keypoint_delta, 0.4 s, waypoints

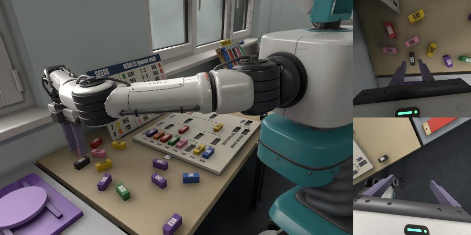R 585 314 991, 0 100 0, 95 0 30, 128. L -359 422 653, 0 100 0, 86 0 -51, 43. Base. Camera 488, -2 43 90, 100 4 0

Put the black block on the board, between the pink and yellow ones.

R500499499500501500499501503 L501534501499501500499500499 B500500500
